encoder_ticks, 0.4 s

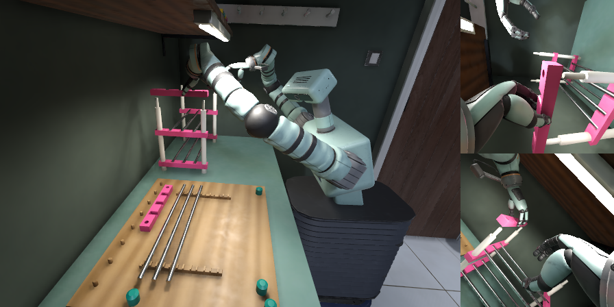R joints 139 82 -58 112 115 -104 87, 535 -172 386, 42 8 -91, 89 16 42, 43, tips 9 10 104, 18 66 105, 3 66 105. L joints 137 41 -65 50 135 -73 -37, 695 -29 368, 60 -19 -78, 7 98 -19, 26, tips 14 -23 106, 19 -62 108, 2 -62 110. Torso joints 74. Base. Camera 473 824 512, 4 -90 -42, -100 -6 4
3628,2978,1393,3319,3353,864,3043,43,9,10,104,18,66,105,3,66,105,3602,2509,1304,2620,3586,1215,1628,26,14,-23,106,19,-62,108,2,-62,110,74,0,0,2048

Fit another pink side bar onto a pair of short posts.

3627,2979,1394,3319,3353,865,3042,43,9,10,104,18,66,105,3,65,105,3599,2484,1312,2587,3586,1212,1603,11,14,-39,102,19,-56,108,2,-55,108,74,0,0,2048
